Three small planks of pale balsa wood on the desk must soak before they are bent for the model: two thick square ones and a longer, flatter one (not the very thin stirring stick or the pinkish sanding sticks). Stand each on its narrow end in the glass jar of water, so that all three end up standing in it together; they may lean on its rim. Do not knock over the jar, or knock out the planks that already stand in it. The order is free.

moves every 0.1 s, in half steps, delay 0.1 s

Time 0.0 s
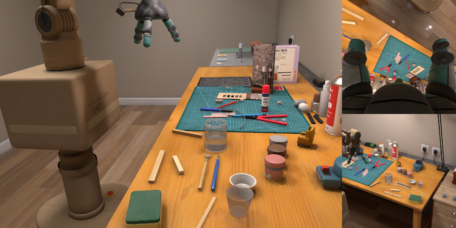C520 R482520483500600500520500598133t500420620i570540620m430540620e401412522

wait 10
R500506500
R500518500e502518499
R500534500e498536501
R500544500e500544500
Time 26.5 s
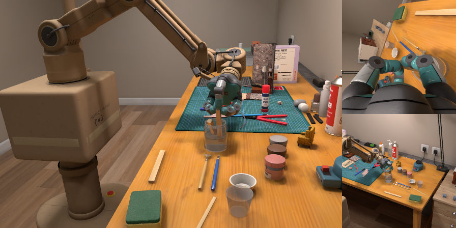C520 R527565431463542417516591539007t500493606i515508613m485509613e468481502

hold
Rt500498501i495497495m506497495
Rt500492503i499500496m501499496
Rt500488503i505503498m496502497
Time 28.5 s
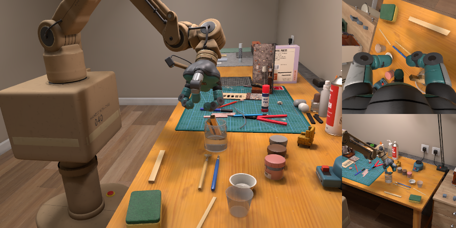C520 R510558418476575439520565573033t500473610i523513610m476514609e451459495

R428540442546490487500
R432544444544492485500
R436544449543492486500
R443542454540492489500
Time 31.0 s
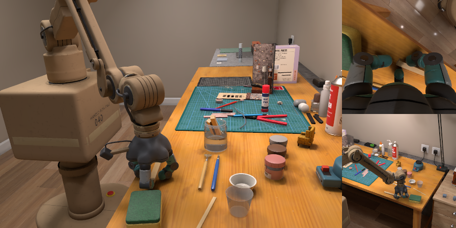C520 R481595393500600500514500599033t500473610i523513610m476514609e435478460

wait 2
Rt500502500i499499500m501499500
Rt500505500i496498500m504498500
Rt500505500
Rt500505500i496497500m504498500
Rt500505500i495497502m504497501
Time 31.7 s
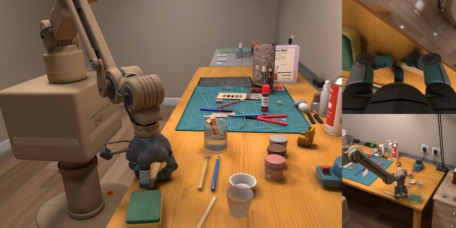C520 R481595394500600500514500599027t500477610i521512610m479512609e435478460

Rt500505500i494497503m505497503
Rt500505500i494497502m505497503
Rt500506500i494497500m506497501
Rt500506500i499499500m502499500
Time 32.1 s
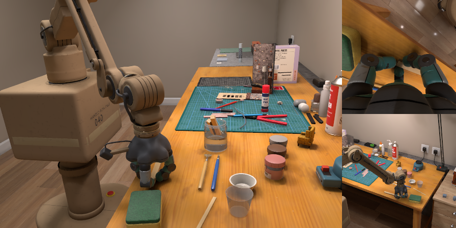C520 R481595394500600500514500599016t500483610i516509613m483510612e435478460

Rt500506499
Rt500505499
Rt500505498
Rt500501499i497498498m503498498
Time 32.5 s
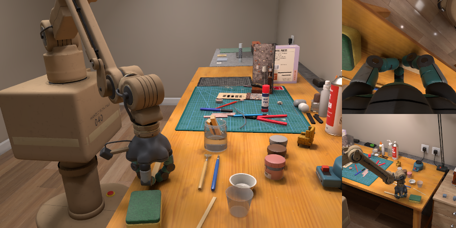C520 R481595394500600500514500599011t500489610i516509613m483510613e435477460

Rt500501498i494497496m506497496
Rt500502497i492495493m508495493
hold
Rt500501499m509495493
Rt500501499m508495494
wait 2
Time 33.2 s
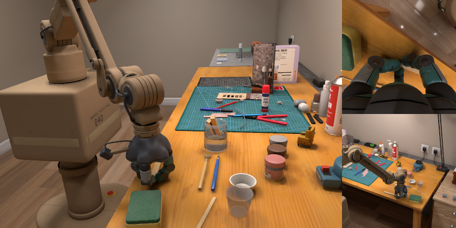C520 R481595394500600500514500599010t500492607i516509613m484509613e435477460

R501490502
R502478503497500500500
R503464507491502502500m508495493
R507452512485504504500
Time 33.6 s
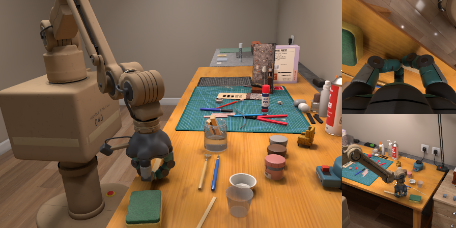C520 R481592394500600498514502599009t500492607i516509614m484509614e435476461

R515442519477504506500
R521432527471506508500
R526424536465508510500
R530418540459508512500
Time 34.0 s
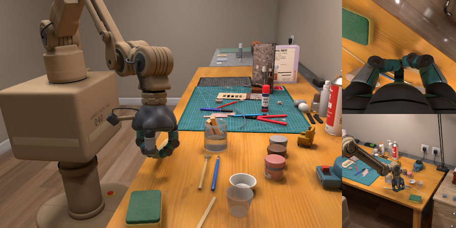C520 R485578399494598480518521596009t500492607i516509613m484509614e436464470

R535414544457508514500
R539414546457508514500
R540416547456508512500
R543418550456510512500i492496494
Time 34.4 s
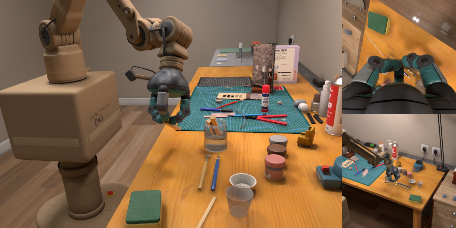C520 R492559408483585451520552583009t500492607i516509613m484509614e438452485

R546420551457510514500
R550424550457508514500
R552430548457508514500
R552436546459510512500
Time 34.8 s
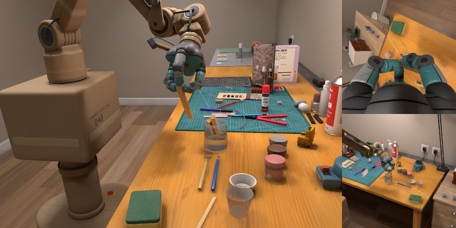C520 R503542419473563428519577561009t500492607i516509614m484509614e442448498

R552446540463508512500
R552460536468506511500
R549476530472506507500
R546492522477506506500
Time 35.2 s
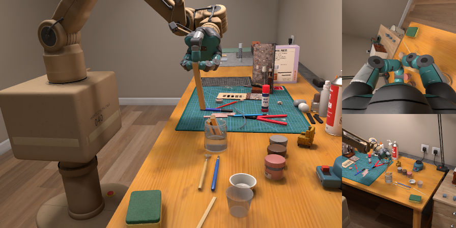C520 R514531428465540416515592537009t500492607i516509614m484509614e450452504

R537508508484504505500
R528516500490502503500
R517516499494502502500i492495493
R509512498
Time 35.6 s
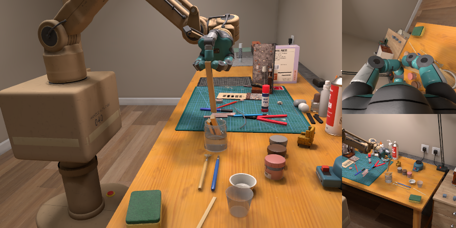C520 R521532430461530413513595527009t500492607i516509614m484509614e458461505

R503506498
hold
hold
R498512501
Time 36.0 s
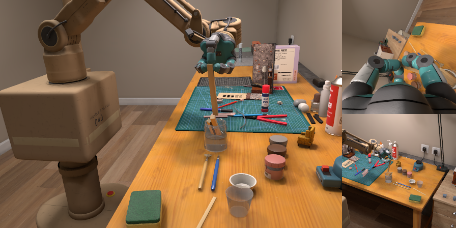C520 R522534430461529413513596526009t500492607i516509614m484509614e459463505

R500528503503498500500
R502538503
R502542503
R501544504
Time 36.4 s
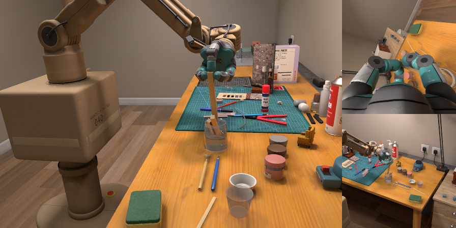C520 R522540430461530413513595527009t500492607i516509614m484509614e461466505

R502544506
R502540506
R501538504
R501528504
